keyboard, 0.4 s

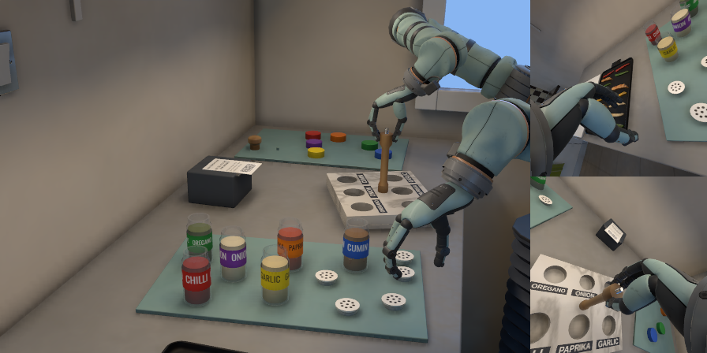R 251 373 1251, -1 100 -1, -90 -1 43, 18, tips 10 22 104, 20 54 105, 4 53 105. L 198 392 728, 0 100 0, 93 0 36, 55, tips 12 -5 104, 20 -73 106, 5 -73 105. Base. Camera 530, 0 35 94, 100 1 0

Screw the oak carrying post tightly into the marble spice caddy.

R> r1 s1 q1 x12 thumb -9 -31 12 index 3 17 6 middle -1 11 5 L> x1
